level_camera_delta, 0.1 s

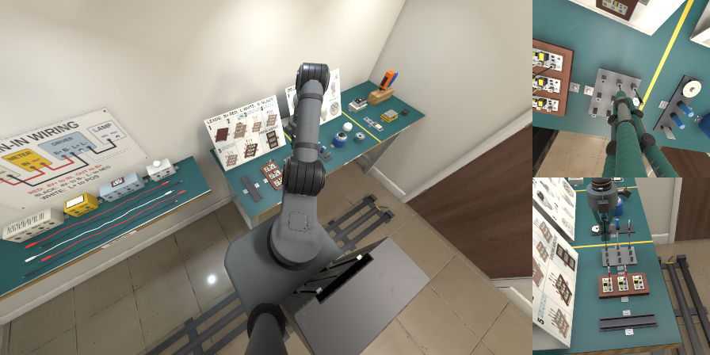R 158 789 688, 0 100 0, -4 0 100, 4. Camera 892, 0 85 53, 100 0 0

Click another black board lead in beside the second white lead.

R497479496500500500496
